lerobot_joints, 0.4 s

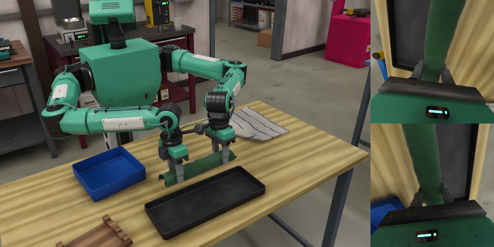R joints 91 21 -85 71 85 -92 -39, 727 -101 95, 9 0 -100, 100 -2 9, 43. L joints 91 18 -84 69 84 -93 -39, 730 79 95, 9 0 -100, -100 0 -9, 43. Torso joints 501. Base. Camera 1462 -489 736, -76 44 -48, 53 85 -4
{"right_j1.pos": 91.0, "right_j2.pos": 20.6, "right_j3.pos": -84.5, "right_j4.pos": 70.9, "right_j5.pos": 84.9, "right_j6.pos": -92.1, "right_j7.pos": -39.0, "right_grip.pos": 39, "left_j1.pos": 90.7, "left_j2.pos": 17.6, "left_j3.pos": -84.0, "left_j4.pos": 68.6, "left_j5.pos": 84.2, "left_j6.pos": -92.5, "left_j7.pos": -39.4, "left_grip.pos": 39, "t1.pos": 501.3, "forward.pos": 0.0, "left.pos": 0.0, "turn_left.pos": 0.0}

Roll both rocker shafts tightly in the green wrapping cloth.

{"right_j1.pos": 91.6, "right_j2.pos": 12.8, "right_j3.pos": -85.5, "right_j4.pos": 49.9, "right_j5.pos": 83.0, "right_j6.pos": -88.3, "right_j7.pos": -50.7, "right_grip.pos": 36, "left_j1.pos": 91.1, "left_j2.pos": 5.9, "left_j3.pos": -83.4, "left_j4.pos": 42.7, "left_j5.pos": 81.1, "left_j6.pos": -88.4, "left_j7.pos": -54.8, "left_grip.pos": 36, "t1.pos": 502.3, "forward.pos": 0.0, "left.pos": -0.1, "turn_left.pos": 0.0}
